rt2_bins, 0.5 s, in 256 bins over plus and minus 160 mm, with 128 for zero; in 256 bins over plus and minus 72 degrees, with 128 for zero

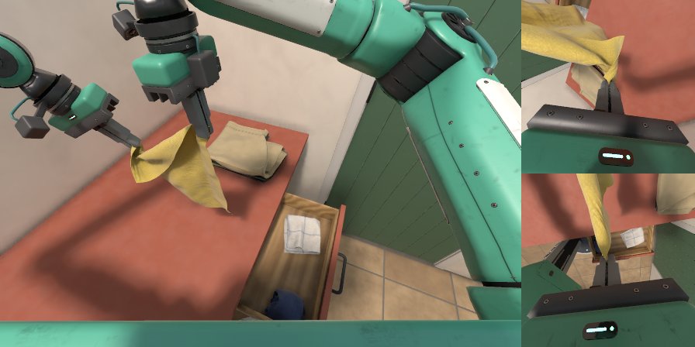R 421 96 1234, -5 -10 -99, 93 -38 -1, 2. L 493 285 1146, 18 -44 -88, 1 89 -45, 2. Base. Head 0 48. Camera 134 3 1443, 67 0 -75, 0 -100 0

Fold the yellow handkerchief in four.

0 131 130 137 120 131 127 255 127 123 122 126 129 129 255 128 128 128 128 128
